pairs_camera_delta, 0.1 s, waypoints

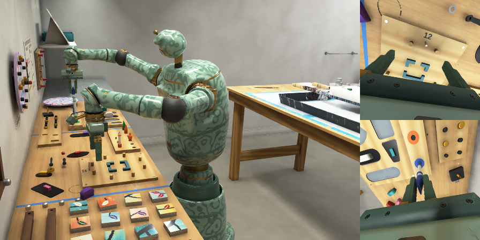R -607 -163 1895, -4 96 29, -95 6 -32, 16. L -311 117 1231, -3 96 28, -40 -27 88, 110. Base. Camera 557, 3 -96 -28

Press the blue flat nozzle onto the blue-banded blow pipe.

R: position x=+0 y=+7 z=+2 rotation rx=-0.9 ry=+0.3 rz=-0.3 grip=-16 | L: position x=+0 y=+0 z=+0 rotation rx=+0.3 ry=+0.0 rz=-0.2 | base forward=+0 left=+0 turn_left=+0.0
